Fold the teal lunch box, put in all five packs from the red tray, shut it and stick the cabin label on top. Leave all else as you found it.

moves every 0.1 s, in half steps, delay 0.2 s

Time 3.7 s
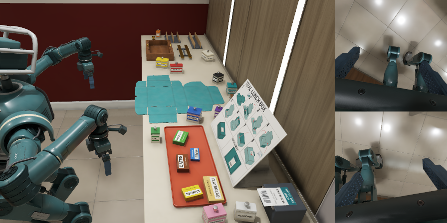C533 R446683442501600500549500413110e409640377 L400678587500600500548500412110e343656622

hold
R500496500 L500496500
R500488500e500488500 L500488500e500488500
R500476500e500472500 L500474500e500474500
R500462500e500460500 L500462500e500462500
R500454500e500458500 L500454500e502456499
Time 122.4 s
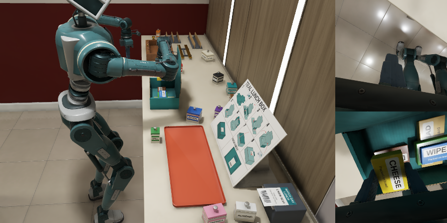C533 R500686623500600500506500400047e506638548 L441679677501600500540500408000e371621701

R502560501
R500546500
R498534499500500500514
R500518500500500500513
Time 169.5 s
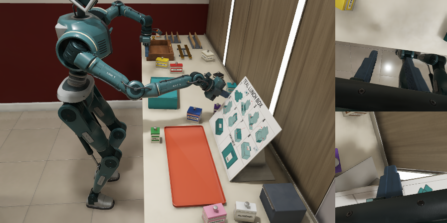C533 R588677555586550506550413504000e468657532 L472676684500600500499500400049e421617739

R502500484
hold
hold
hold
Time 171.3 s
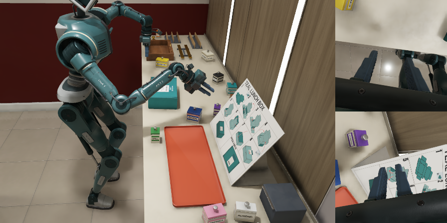C533 R558666549581559503559419494021e454667516 L472676684500600500499500400049e421617739

R372498466520526536515
R372496468520526536500
R374496468520526536516e470490460
R374496468520526536500e464464432
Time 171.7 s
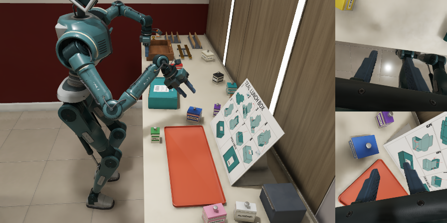C533 R530665542564577500573439470047e446669509 L472676684500600500499500400049e421617739

R380494468518524534500e460448420
R426496480512514524500e474462448
R472500494
hold
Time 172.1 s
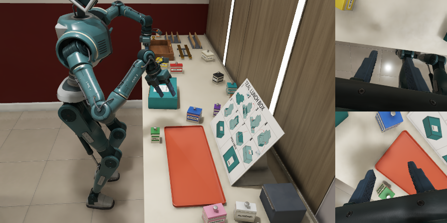C533 R505664535545589502578462449060e438663496 L472676684500600500499500400049e421617739

hold
hold
hold
hold
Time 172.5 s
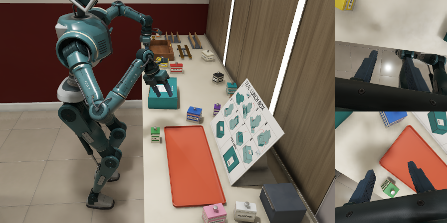C533 R504664535542591503578465449060e437661494 L472676684500600500499500400049e421617739

hold
hold
hold
hold
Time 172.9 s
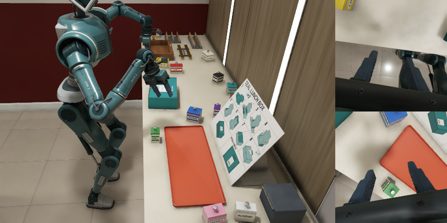C533 R504664535542591504579465449060e437661494 L472676684500600500499500400049e421617739

hold
hold
hold
hold
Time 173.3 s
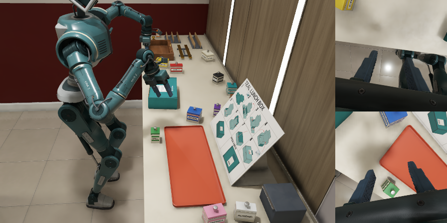C533 R504664535542591504579465449060e437661494 L472676684500600500499500400049e421617739

done
